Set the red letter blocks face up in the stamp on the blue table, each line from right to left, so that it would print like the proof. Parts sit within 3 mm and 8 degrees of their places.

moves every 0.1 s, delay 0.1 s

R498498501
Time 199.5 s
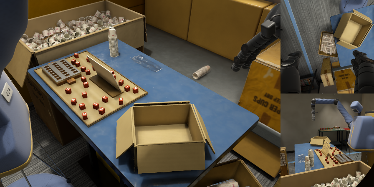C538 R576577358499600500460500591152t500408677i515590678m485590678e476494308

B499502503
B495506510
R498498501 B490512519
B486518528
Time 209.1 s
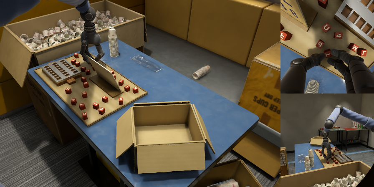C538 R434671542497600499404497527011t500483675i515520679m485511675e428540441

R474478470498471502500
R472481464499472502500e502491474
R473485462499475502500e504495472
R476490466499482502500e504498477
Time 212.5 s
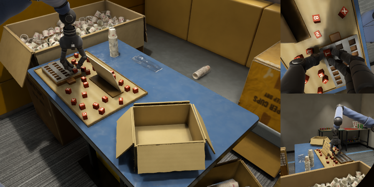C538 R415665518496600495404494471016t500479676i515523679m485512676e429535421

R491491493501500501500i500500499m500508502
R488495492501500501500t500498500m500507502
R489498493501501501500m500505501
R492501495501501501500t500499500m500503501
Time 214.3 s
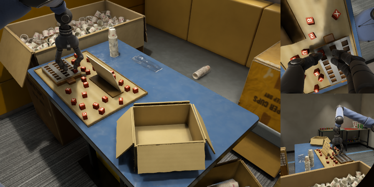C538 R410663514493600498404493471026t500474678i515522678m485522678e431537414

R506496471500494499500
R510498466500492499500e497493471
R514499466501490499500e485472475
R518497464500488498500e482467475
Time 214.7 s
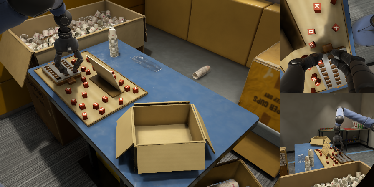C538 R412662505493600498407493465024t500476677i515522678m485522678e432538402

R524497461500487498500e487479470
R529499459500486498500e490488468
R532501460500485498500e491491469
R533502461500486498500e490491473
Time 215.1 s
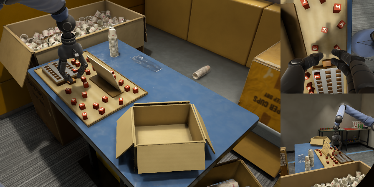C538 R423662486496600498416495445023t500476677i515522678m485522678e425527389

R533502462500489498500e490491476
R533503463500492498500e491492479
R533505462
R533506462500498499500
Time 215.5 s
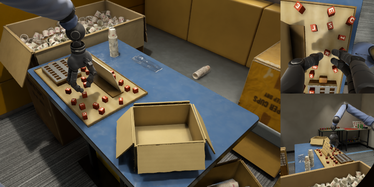C538 R438664469498600498427497432023t500476677i515522678m485522678e419522377

R532505462
R529504464e496503483
R524502469e499507484
R517502476e500505490
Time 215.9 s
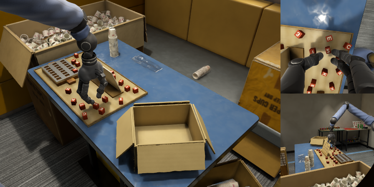C538 R451666455498600498428498430023t500476677i515522678m485522678e416521367

R511501484e500502496
R505500491e501502500
Re502503502
R500498499
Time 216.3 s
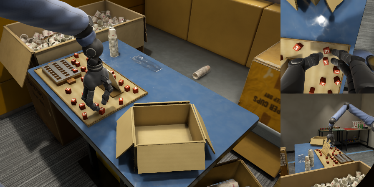C538 R458668445498600498428498430023t500476677i515522678m485522678e414521364

hold
hold
R498503501
R498508501
R499511501
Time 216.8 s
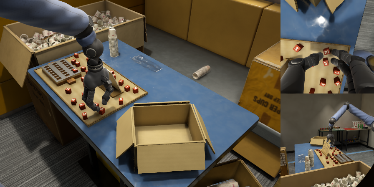C538 R458669445499600498428498430023t500476677i515522678m485522678e415522364

R499510501t500505500i500496500m500496500
R499506500m500495500
R499502499t500506500i500496500m500495500
Rt500501500i500501500m500495500
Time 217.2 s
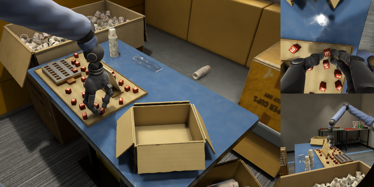C538 R458673446499600498428498430018t500480677i515520678m485519678e417524365

Rt500503499i500498500m500499500
Rt500506497i500495498m500497498
R499499500t500510496i500492497m500495497
R498495500i500491497
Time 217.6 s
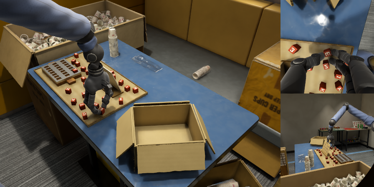C538 R458673446499600498428498430014t500481677i515520678m485515678e417524365

R497490501
R493482506i500490497
R488475513
R480474521m500499500
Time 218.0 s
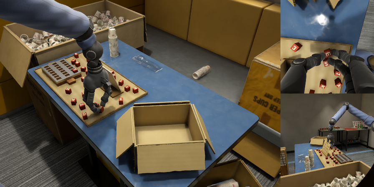C538 R457670447499600498428498430010t500483676i515521678m485511675e416522365

R473477529499501500500
R468484534499502500500
R465492537500503501500
R463496538500506501500
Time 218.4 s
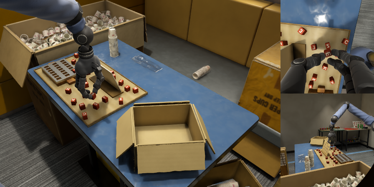C538 R446661459499600497427498431010t500483676i515521678m485510675e416520369

R463498537499511501500
R462499538499515501500
R462499538499517501500
R465499538499517502500
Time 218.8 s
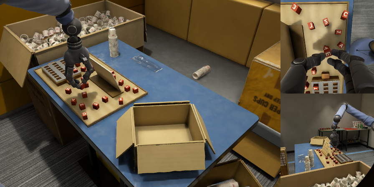C538 R431660476498600496418496443010t500483676i515521678m485510675e422526381

R468499538499517502500e517522535
R474498537499514501500e514520535
R479498535500509501500
R483498535500506501500
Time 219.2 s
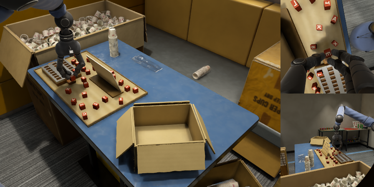C538 R418660493496600494406494465010t500483676i515521678m485510675e429533396

R487498537500504500500e493487542
R490499538500502500500e485476545
R492498537501501500500e486482541
R494498535
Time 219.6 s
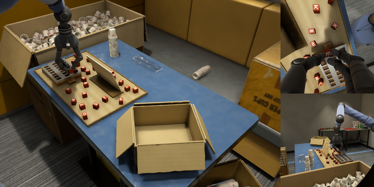C538 R412660510495600493404494472010t500483676i515521678m485510675e425527416

R498501527t500506498i500489496
R499504518
R499503508
R499500502
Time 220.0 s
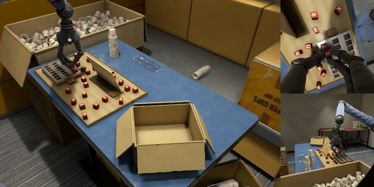C538 R411661521495600493404493472010t500483676i515521678m485510675e422524429

hold
hold
hold
R499500500501499500500
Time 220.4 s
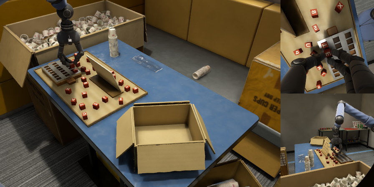C538 R411662523495600494404494472010t500483676i515521678m485510675e422525429

R499501500501498499500
R499502500
R498503500
R499504499
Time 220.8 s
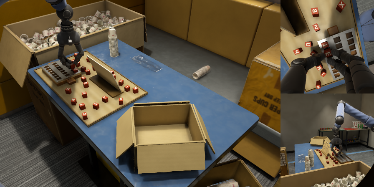C538 R411663523496600495405494470010t500483676i515521678m485510675e423525429

R499504499
R499504499
R499504499
R499503499
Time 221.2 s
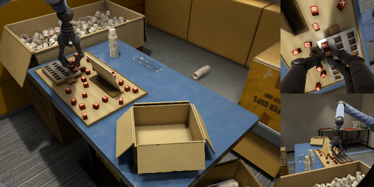C538 R411666523496600495405494470010t500483676i515521678m485510675e423526430

R499503499
R499502499
R499501499
hold
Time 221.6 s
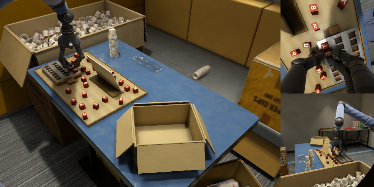C538 R411668523496600495405494470010t500483676i515520678m485510675e424527431

hold
hold
Rt500503499i500495499
R498499499t500499500i500501500
Rt500498500i500502500m500502500
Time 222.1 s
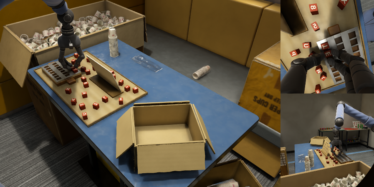C538 R411668523496600495405495470011t500482676i515521678m485510675e424527431

R498497499
R498493499
R498489498501500500500
R497486497i500498500
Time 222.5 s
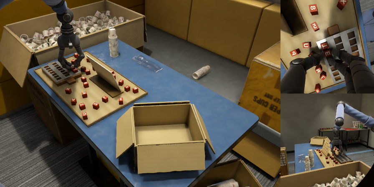C538 R410666523496600495405495470015t500480676i515522678m485512675e423527430

R495486495501500501500t500497500i500499500m500505501
R491490494501500502500m500507502
R489495492t500497500m500507502
R490499492501500501500i500501500m500506501
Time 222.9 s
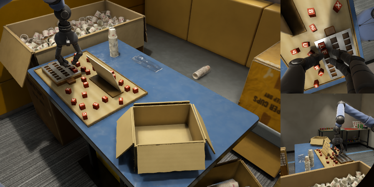C538 R408662521494600497405493470019t500478676i515521678m485517677e424526425

R492501494501500502500m500504501
R496504497
R499505499
R501505500
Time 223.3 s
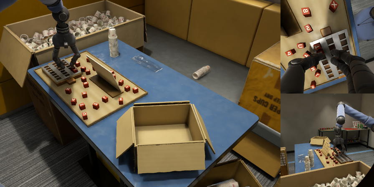C538 R405664519492600498405492470022t500477676i515522678m485522678e425528422

R501505500
R501503499t500498501
hold
Rt500496502
hold
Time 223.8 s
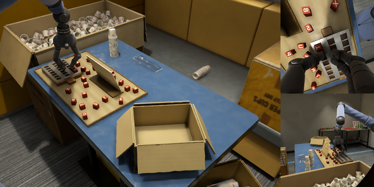C538 R406665519493600498405493470020t500480675i515522678m485522678e426528423

Rt500494503
R499497499
R499493499t500493503
R500492498500503500500
R500493497499508500500t500500499
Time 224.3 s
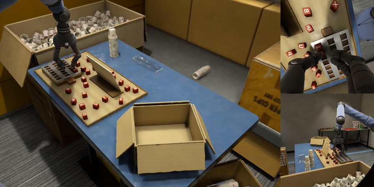C538 R406663519492600498405492471026t500474678i515522678m485522678e425528423

R501495492499515499500t500503499
R503496487499521499500t500503499
R506497480499527499500
R507498474499531498500
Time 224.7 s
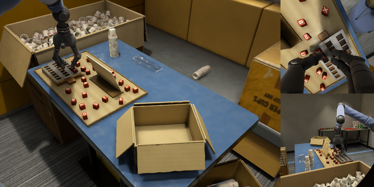C538 R407662516493600498401493491024t500476677i515522678m485522678e427530418

R509499468498533498500
R510498466498533498500e504507466
R509498466499533499500e495492469
R509498466499533498500e488479472
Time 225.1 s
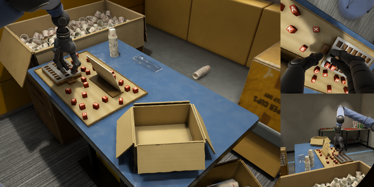C538 R412662502495600500411495544023t500476677i515522678m485522678e431536402

R510498466499533498500e490485472
R510498465499533499500e495497467
R511499465499533500500e497503465
R511499465499534500500e495502466
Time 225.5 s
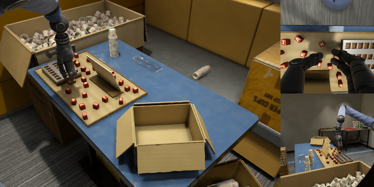C538 R416662487497600501443497582023t500476677i515522678m485522678e426530388

R511500465499534499500e493500468
R510501465499533499500e492498469
R511504466500533499500e491498471
R511507468500533499500
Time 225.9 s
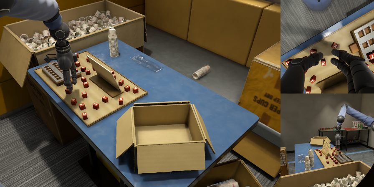C538 R421663472498600502491498600023t500476677i515522678m485522678e423529372

R511509472500530499500
R510508477500525500500
R506506484500517500500
R503503490500510499500
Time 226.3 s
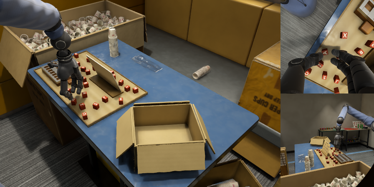C538 R426667460499600503532497595023t500476677i515522678m485522678e419529362

R501500496500505499500
hold
hold
R498504499499500500500
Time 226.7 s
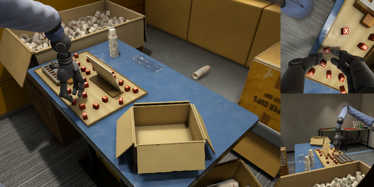C538 R427668459500600503539497592023t500476677i515522678m485522678e418529360

R498509498
R498511498500501500500
R498510499t500505500i500496500m500496500
R499506500t500506500
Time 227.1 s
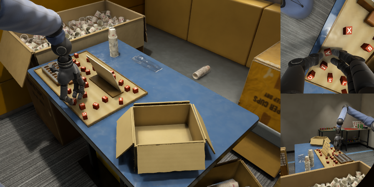C538 R426672458500600502540498592023t500476677i515522678m485522678e420531361

R499502500t500506500i500501500m500495500
R499500499t500500499i500502500m500495500
Rt500502499i500499500m500501500
Rt500504498i500494499m500499499
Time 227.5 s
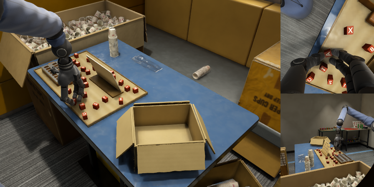C538 R426674458500600502540498592016t500481677i515522678m485516678e421532362

Rt500508497i500493498m500497498
R499497500500497500500t500510497i500492498m500494498
R498496501500492500500t500506498i500495498m500498499
R497493506499485500500t500503499m500501500
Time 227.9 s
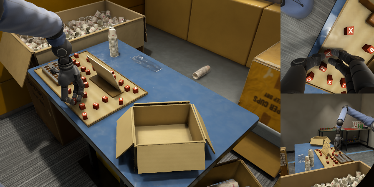C538 R426673459500600502536498593011t500484676i515521678m485513676e421532362

R495490512499479500500i500494498
R493487521499473500500i500493498
R491485529499469500500t500504499m500499500
R488483536499467500500t500506498i500492498e511503531
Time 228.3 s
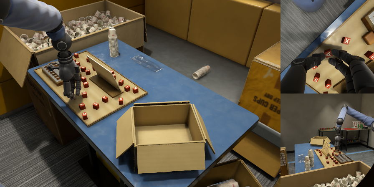C538 R424669466499600501502499600013t500483676i515522678m485514676e422532366

R486483540499467501500t500507498i500491498m500498500e511503536
R486484539500469501500t500507497m500498499e510505536
R487487538500471501500t500507497i500490497m500498499e513514532
R488489535500472501500t500507497i500489496m500498499e511513532
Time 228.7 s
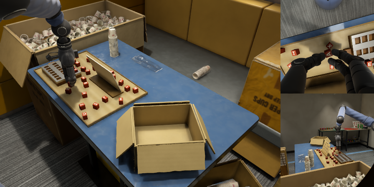C538 R419663483498600499455500589011t500484676i515522679m485512676e427532381

R489493533500473501500
R489494533500474501500t500507498
R489495533501475501500
R489496533501475501500
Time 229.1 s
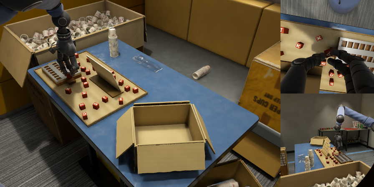C538 R415660498497600497423500564010t500484676i515522678m485511675e429534397

R488497534501473501500
R488498536501472501500
R488498537501470502500
R489498535501468503500e491494539
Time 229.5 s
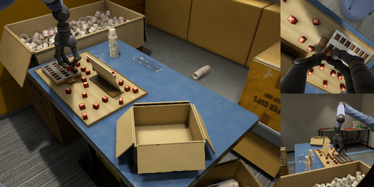C538 R410660514497600496404498527010t500484676i515522678m485511675e426527415

R490499531501469502500e492496534
R492502523501472502500
R495503514501477502500
R497503507502485501500
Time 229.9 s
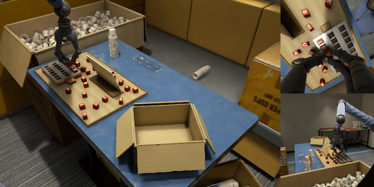C538 R407661526495600494402494483010t500484676i515522678m485511675e421523432

R499502502501492501500
hold
R499499499501499500500
hold
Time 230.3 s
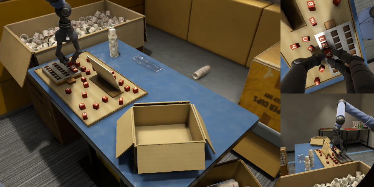C538 R407662528494600494404493472010t500484676i515522678m485511675e420523435

hold
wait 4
R499499499
R500501499
R501502499499500499500
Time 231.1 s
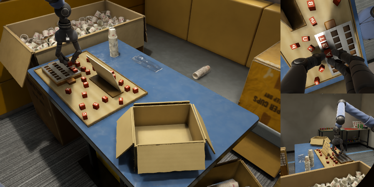C538 R407662527495600495404493472010t500484676i515522678m485511675e420523434

R500503499
R499503500
R499503499
R499503499
